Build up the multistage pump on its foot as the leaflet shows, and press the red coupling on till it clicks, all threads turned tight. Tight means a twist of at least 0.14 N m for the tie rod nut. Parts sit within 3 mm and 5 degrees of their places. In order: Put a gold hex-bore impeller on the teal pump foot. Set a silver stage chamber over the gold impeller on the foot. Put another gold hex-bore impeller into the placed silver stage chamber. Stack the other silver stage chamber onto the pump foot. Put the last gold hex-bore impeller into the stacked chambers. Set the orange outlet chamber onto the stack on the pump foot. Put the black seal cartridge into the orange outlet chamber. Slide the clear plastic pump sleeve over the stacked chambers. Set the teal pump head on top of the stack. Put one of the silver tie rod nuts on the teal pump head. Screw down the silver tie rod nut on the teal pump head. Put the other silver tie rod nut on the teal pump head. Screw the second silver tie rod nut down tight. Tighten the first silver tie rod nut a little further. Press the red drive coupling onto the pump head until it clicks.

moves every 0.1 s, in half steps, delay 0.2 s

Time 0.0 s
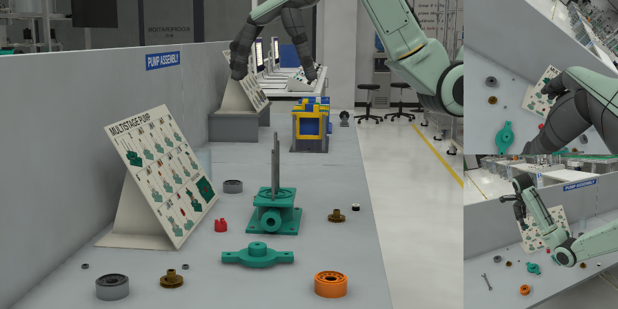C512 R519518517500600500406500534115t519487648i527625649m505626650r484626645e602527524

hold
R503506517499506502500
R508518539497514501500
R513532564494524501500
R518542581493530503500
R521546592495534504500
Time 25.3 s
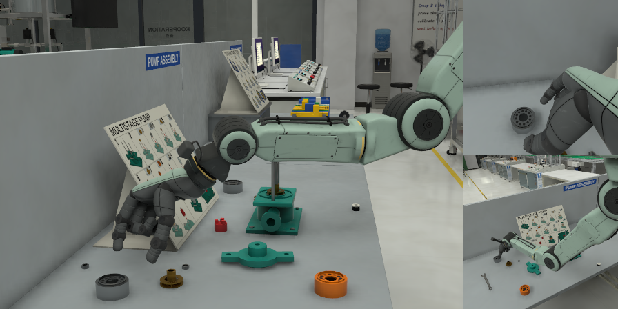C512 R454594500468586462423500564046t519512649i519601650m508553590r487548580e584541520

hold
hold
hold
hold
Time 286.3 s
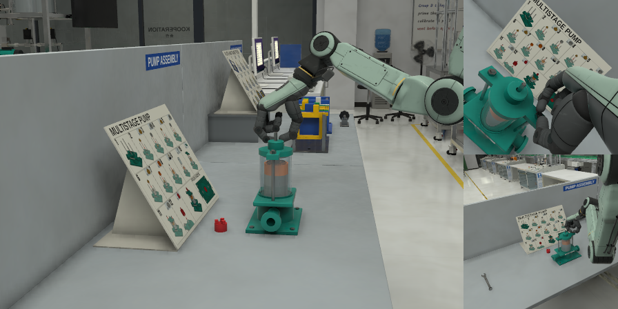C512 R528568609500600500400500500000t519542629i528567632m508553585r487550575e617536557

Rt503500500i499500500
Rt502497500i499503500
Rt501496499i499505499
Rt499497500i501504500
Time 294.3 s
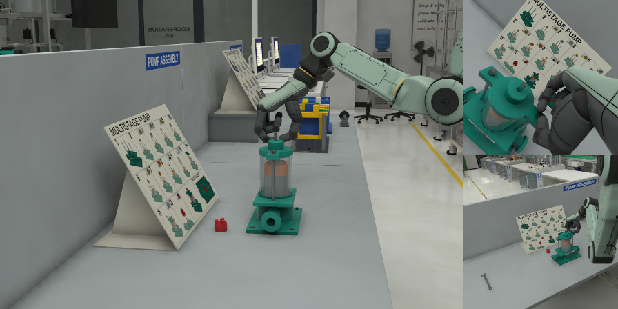C512 R528568609500600500400500500000t519542629i528567632m508553585r487550575e617536557

Rt498496500i502504499
Rt497497500i503502500
Rt495500500i504500500
Rt494502500i505497500
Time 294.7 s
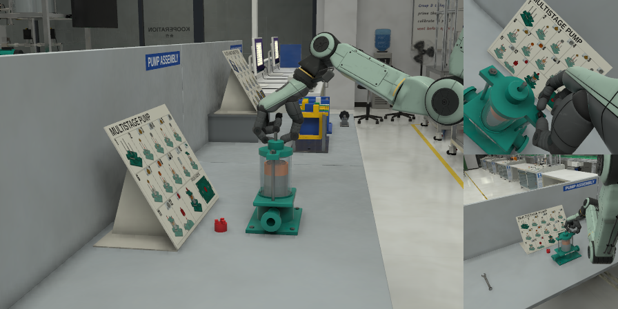C512 R528568609500600500400500500004t517539628i530571631m508553585r487550575e617536557

Rt495503500i505497500
Rt498504500i501496500
Rt503506499i498495499
Rt505508499i495493498
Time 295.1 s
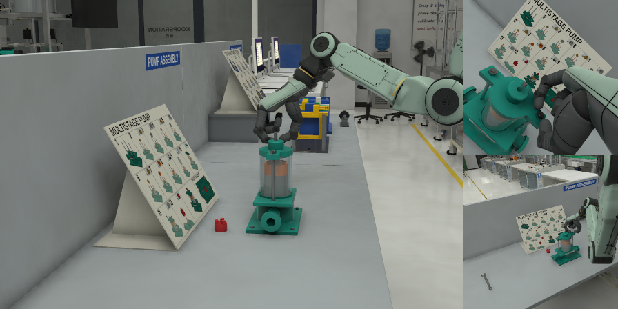C512 R528568609500600500400500500000t511541628i536568631m508553585r487550575e617536557

Rt506506499
hold
hold
Rt505504498
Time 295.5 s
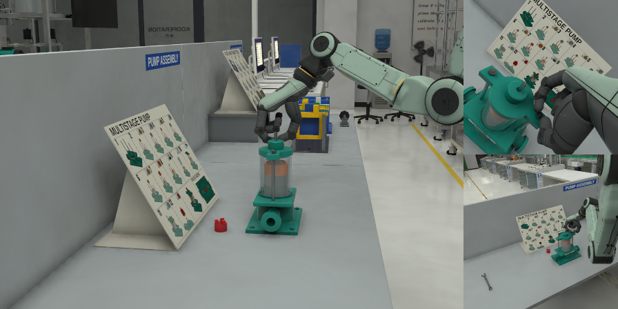C512 R528568609500600500400500500000t513545629i533565632m508553585r487550575e617536557

hold
Ri497495497
hold
hold
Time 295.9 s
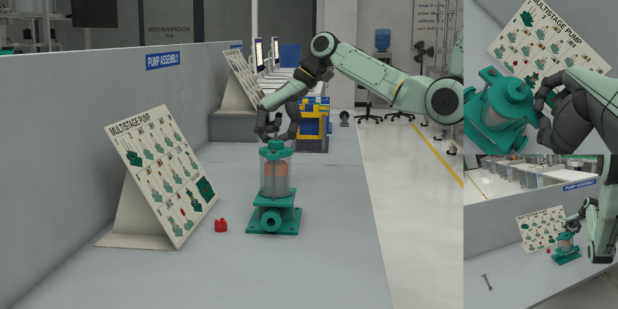C512 R528568609500600500400500500000t513544629i533565632m508553585r487550575e617536557

hold
Rt504506498
Rt502503498i500497498
Rt499499499i502501499
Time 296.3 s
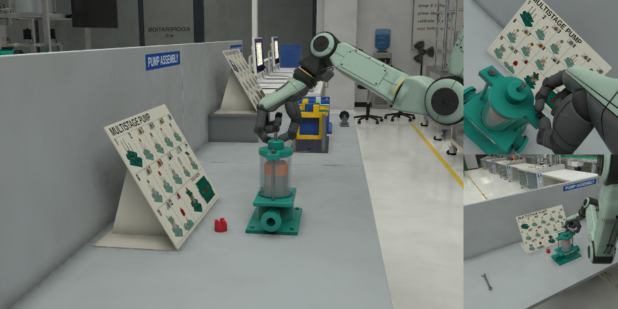C512 R527568609500600500400500500000t513544629i532566632m508553585r487550575e617536557

Rt497497499i503502499
Rt499496500i501504500
Rt504496500i497505500
Rt508496500i493504500
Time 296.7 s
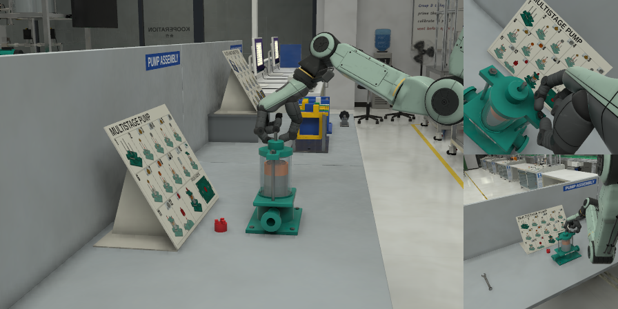C512 R528568609500600500400500500000t511542628i534568631m508553585r487550575e617536557

Rt509497500i492503500
Rt499500500i501500500
Rt502500500i498502500m500499504r500499503
Rt502500501i496503500m500499505r500498505
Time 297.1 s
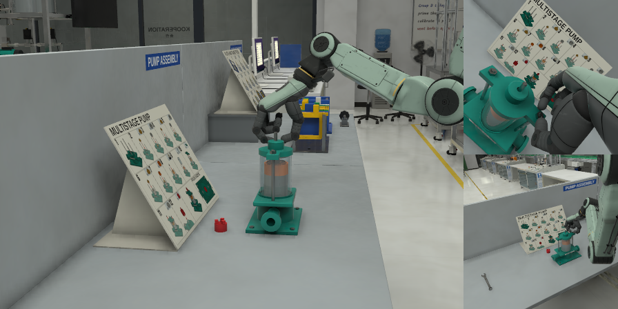C512 R528568609500600500400500500006t520538628i527572631m508553585r487550575e617536557

hold
R500500500500496500500t502500500
R499500497502492501500
R499500497502494501500
